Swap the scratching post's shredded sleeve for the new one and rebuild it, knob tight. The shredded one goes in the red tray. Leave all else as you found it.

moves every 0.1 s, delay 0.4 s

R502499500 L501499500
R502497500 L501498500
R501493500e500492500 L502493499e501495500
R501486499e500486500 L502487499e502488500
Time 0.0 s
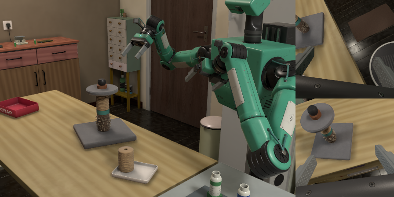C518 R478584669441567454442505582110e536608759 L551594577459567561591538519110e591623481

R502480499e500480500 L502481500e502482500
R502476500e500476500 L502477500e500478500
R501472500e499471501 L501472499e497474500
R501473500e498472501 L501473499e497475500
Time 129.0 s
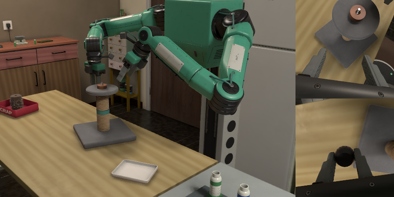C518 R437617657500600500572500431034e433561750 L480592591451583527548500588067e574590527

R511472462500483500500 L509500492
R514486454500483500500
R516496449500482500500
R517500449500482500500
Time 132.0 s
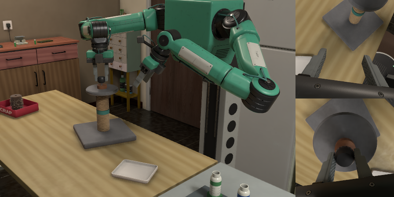C518 R450601616500600500600500498034e426556705 L493593579451583527548500588067e594586523

R501499501
R500499501
hold
hold
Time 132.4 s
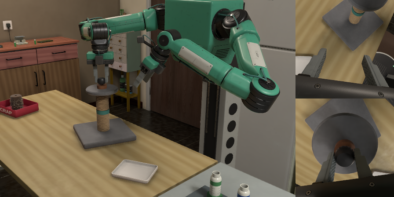C518 R450602616500600500600500498034e426557705 L493593579451583527548500588067e594586523

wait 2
R500499501500502500500
R500499501500514500500
R500499501500528500500
R500499501500541500500
R500499501500550500500
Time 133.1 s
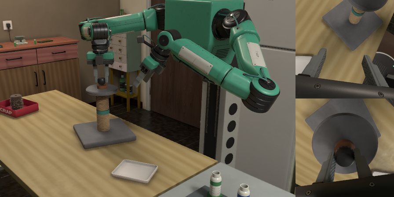C518 R450602616500600500600500497034e426557705 L493593579451583527548500588067e594586523

R500499501501554501500
R500499501501554501500
R500499501501554501500
R500499501501554500500
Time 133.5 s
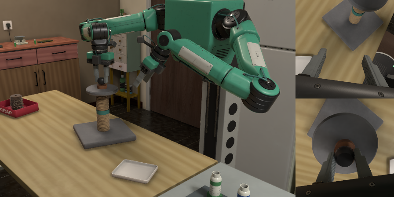C518 R450602616501600500583499444034e427559705 L493593579451583527548500588067e594586523

R500499501501554500500
R500499501502554500500
R500499501502555500500
R501499501502555500500
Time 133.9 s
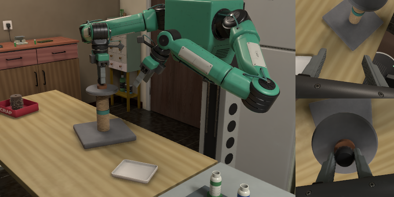C518 R450602616500600499517499402034e427561705 L493593579451583527548500588067e594586523

R500499501502555499500e499494497
R500499501502555499500
R501499501502555499500
R501500501502555499500
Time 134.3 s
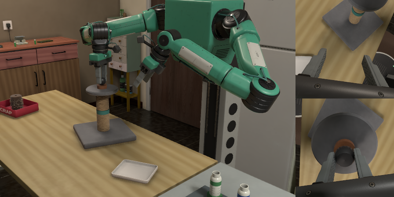C518 R450602616500600499441499419034e428564705 L493593579451583527548500588067e594586523

R501500501501555499500
R501500501501555499500e501502497
R501500501501554499500e498491500
R501500501500554499500
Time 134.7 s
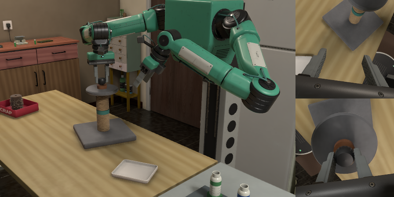C518 R450602616499600500401499487034e427563705 L493593579451583527548500588067e594586523

R501500501500555499500
R500500501500555500500
R500500501500555500500
R500500500500555500500e501504499
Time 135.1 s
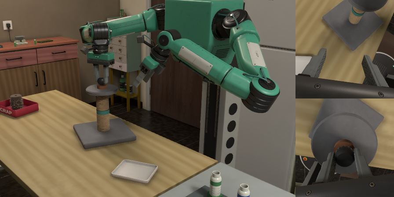C518 R450602616500600500422500563034e427562705 L493593579451583527548500588067e594586523

R501500501500554500500e499492498
R501500501500555500500e498491500
R501500501501555500500
R501500501501554500500
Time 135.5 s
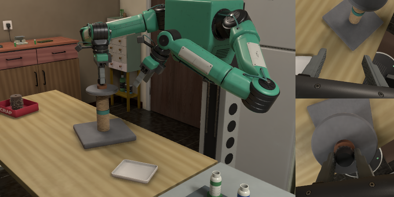C518 R450602616500600500492500600034e428564704 L493593579451583527548500588067e594586523

R501500501501546500500
R501500501501535500500
R501500501501520500500
hold
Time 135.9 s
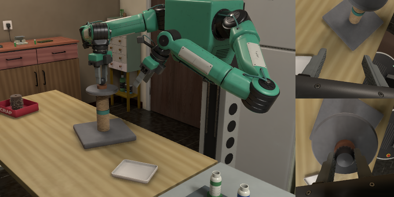C518 R450602616500600499566500575034e427563705 L493593579451583527548500588067e594586523

hold
hold
R501500501501500499510
R501500501501500499509
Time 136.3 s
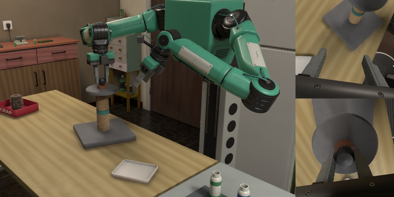C518 R450602616500600499588501548034e428564705 L493593579451583527548500588067e594586523

hold
hold
R500499501500492500500
R500499501500479500500
R500499501499465500500
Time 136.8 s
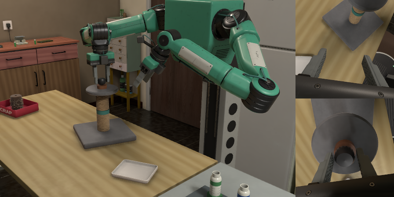C518 R450602616500600500588500548043e428564704 L493593579451583527548500588067e594586523

R501499501499453500500
R501498501499447500500
R501499501500445500500
R500499501500444500500
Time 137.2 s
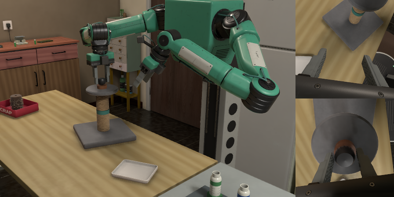C518 R450603616501600500575499566043e428563704 L493593579451583527548500588067e594586523

R500499501499444499500
R501499501499444499500e499493500
R501500502499444500500
R501499501499444500500
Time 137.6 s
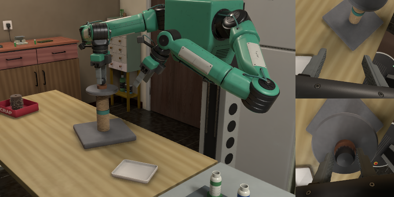C518 R450603616500600501507499600043e427561704 L493593579451583527548500588067e594586523

R500499501499444500500
R500499501499445500500
R501499501500444500500
R501499501500444500500
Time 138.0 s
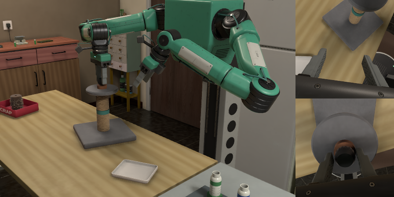C518 R450603616500600500431500572043e427558705 L493593579451583527548500588067e594586523

R501499501499445499500
R501499501499444499500
R500499501499444500500
R500499501500444500500
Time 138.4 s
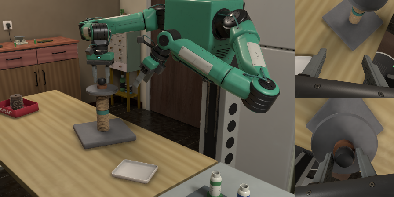C518 R450602616500600500400500498043e426556705 L493593579451583527548500588067e594586523

R500499502500444500500e499493500
R501499501499444500500
R501499501499444499500
R501499501500444499500
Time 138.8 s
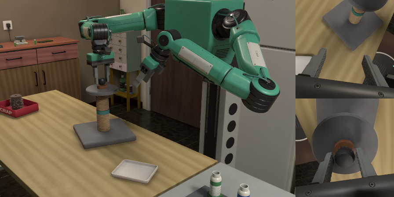C518 R450602615500600500434500425043e426554705 L493593579451583527548500588067e594586523

R500500501500444500500
R501500501499445500500
R501499502499444500500
R501499502500444500500
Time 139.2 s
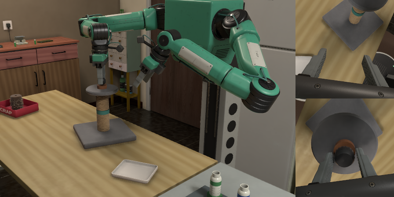C518 R450602616501600500511500401043e426552705 L493593579451583527548500588067e594586523

R500499501500444500500
R500499500500449500500
R500499501499458500500
R501499501499472500500
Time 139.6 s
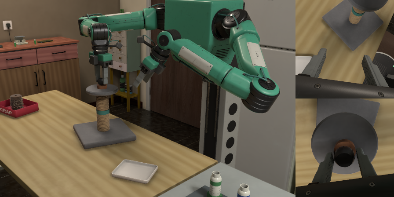C518 R450602616500600500581500441043e426551705 L493593579451583527548500588067e594586523

R501499501500487500500
R501499501
hold
R500499501500501500494
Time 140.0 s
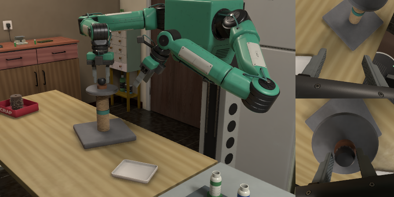C518 R450602616500600500600500506043e425551706 L493593579451583527548500588067e594586523

hold
R501499501500500500494
hold
R500499501500500500494
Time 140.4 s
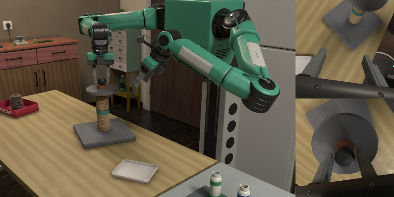C518 R450602616500600500599500512043e426550705 L493593579451583527548500588067e594586523

hold
R501499501500508500494
R501499501500521500500
R501499501500535500500e500499499
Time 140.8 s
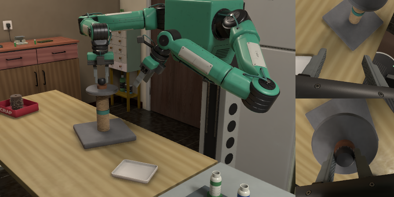C518 R450602616500600500599500512034e426550705 L493593579451583527548500588067e594586523

R501499501500546500500
R501499501500553501500
R501499501501556501500
R501499501501557501500
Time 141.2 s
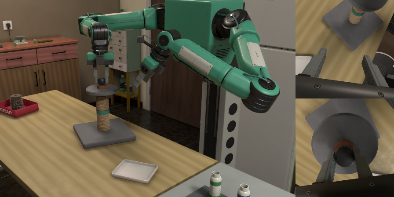C518 R450602616500600500600500491034e426550705 L493593579451583527548500588067e594586523

R501499501501556501500
R501499501501555501500
R501499501501556500500
R501499501502556500500
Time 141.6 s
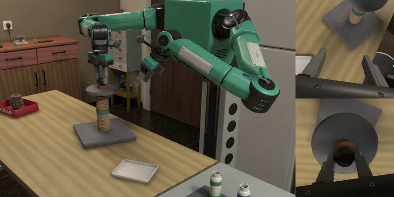C518 R450602616501600500564499423034e426552706 L493593579451583527548500588067e594586523

R501499501502556500500
R501499501502556500500
R501499501502556500500
R501499501502556499500
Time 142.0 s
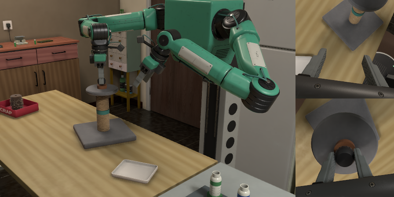C518 R450602616500600499487499401034e426554706 L493593579451583527548500588067e594586523

R501499501502557499500
R501499501502557499500e501502495
R501499501502556499500
R501499501501555499500
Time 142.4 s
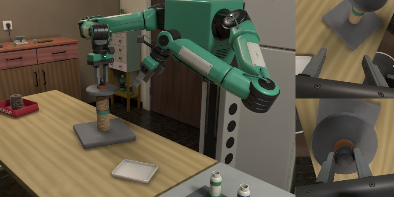C518 R450603616499600498418499443034e426556706 L493593579451583527548500588067e594586523

R501499500501556499500
R501499500500556499500
R501499500500556499500
R501499500500556499500
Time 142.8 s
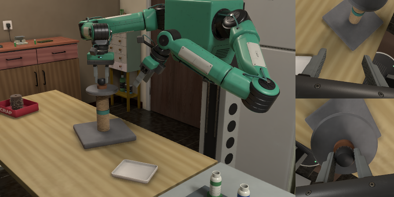C518 R450603616499600500402499522034e426557705 L493593579451583527548500588067e594586523

R500499501500556500500
R500499501500556500500
R500499501500556500500e501504499
R500499501500556500500
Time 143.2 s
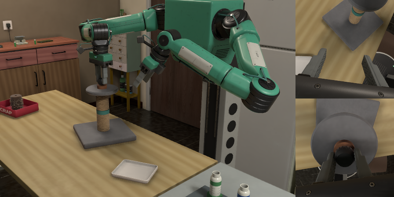C518 R450603616500600500451500587034e427560705 L493593579451583527548500588067e594586523

R500499501500556500500
R500499501501551500500
R500499501501543500500
R501499501501528500500
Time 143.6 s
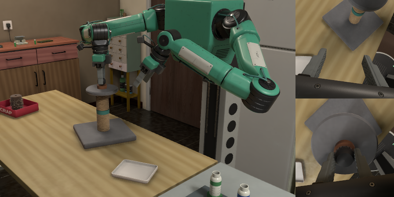C518 R450603616500600500531500595034e427562705 L493593579451583527548500588067e594586523

R501499501501513500500
hold
hold
R500499501501500500510
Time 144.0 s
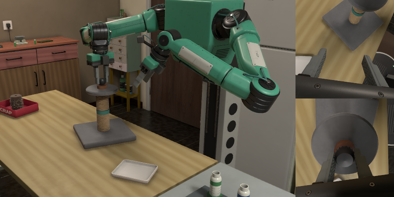C518 R450603616500600499585500553034e428564705 L493593579451583527548500588067e594586523

R500499501501500500509
hold
hold
R501499501500497500500
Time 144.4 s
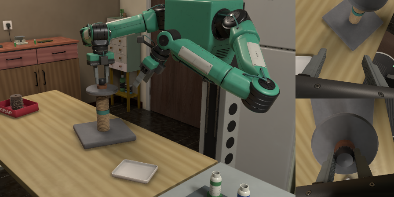C518 R450603616500600499588500548034e428564705 L493593579451583527548500588067e594586523

R501499501500486500500
R501499501500472500500
R501499501499459500500
R500499501499449500500
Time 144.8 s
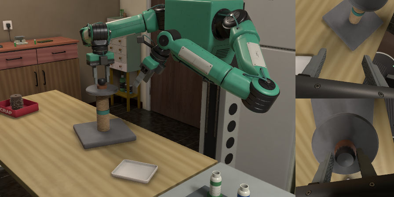C518 R450603616500600500588500548043e428564704 L493593579451583527548500588067e594586523

R500499502500445500500
R501500501500444499500
R501499501499444499500
R501499501499445500500
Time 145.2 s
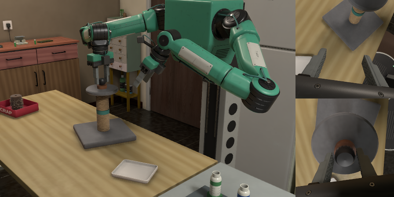C518 R450603615500600500556500583043e427562705 L493593579451583527548500588067e594586523

R501499502499444500500
R501499501499444500500e499493499
R500499501499443500500
R500499501500444500500
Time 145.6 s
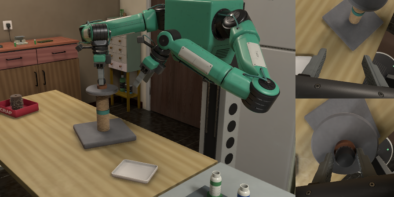C518 R450603616500600500476500597043e427560705 L493593579451583527548500588067e594586523

R501499501500445499500
R501499501499445499500
R501499501499444500500
R500499501499444500500
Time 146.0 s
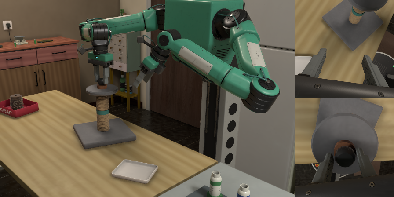C518 R450603616500600500412500547043e426557705 L493593579451583527548500588067e594586523

R500499501500444500500
R500499501500444500500
R501499501499445499500
R501500502499444499500e499493501
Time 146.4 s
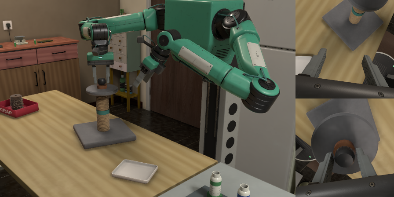C518 R450603616500600500405500468043e426556705 L493593579451583527548500588067e594586523

R501500502500444500500
R501499501500445500500
R501499501500444499500
R500499501499444499500
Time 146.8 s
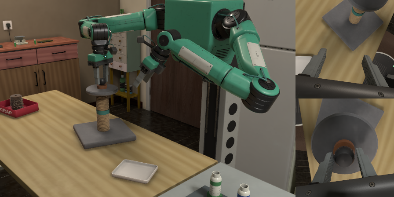C518 R450603616501600500460500408043e426553705 L493593579451583527548500588067e594586523

R500499501499444500500
R501499501499444500500
R501499501499443500500
R500499501500446500500
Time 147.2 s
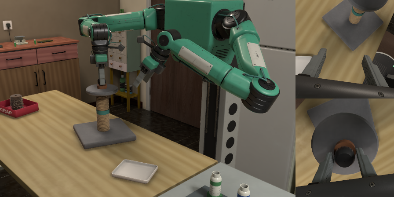C518 R450603616501600500541500409043e426552705 L493593579451583527548500588067e594586523

R500499501500454500500
R501499501500463500500
R501499501500479500500
hold
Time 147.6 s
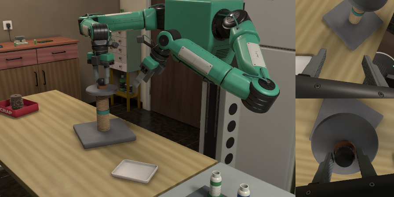C518 R450603616500600500595500468043e426551705 L493593579451583527548500588067e594586523

hold
R500499501499500500494
hold
R501500501500500500494
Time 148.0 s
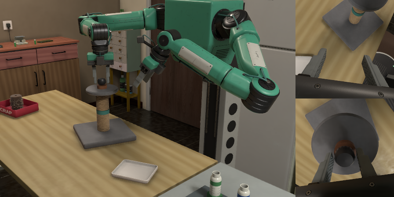C518 R450603616500600500599500512043e426550705 L493593579451583527548500588067e594586523

hold
R500500501500500500494
hold
R501500501500503500494
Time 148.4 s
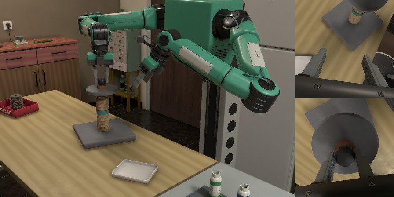C518 R450603616500600500599500512035e425550705 L493593579451583527548500588067e594586523

R501500501500514500500
R501500501500528500500
R501500501501542500500
R501500501501551500500e500500499
